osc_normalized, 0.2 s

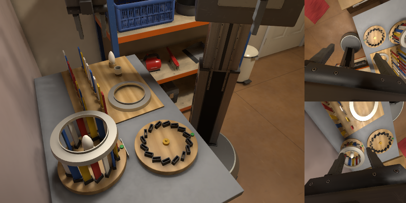R 333 -498 442, 0 0 -100, -32 95 0, 60. L 458 -1 546, 0 0 -100, 0 -100 0, 110. Base. Camera 954 -221 759, -72 -10 -68, -14 99 0

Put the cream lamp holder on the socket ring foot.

[-0.174, -0.053, -0.278, 0.003, 0.002, 0.491, -0.09, 0.000, 0.000, 0.000, 0.000, 0.000, 0.000, -1.00, 0.000, 0.000, 0.000]
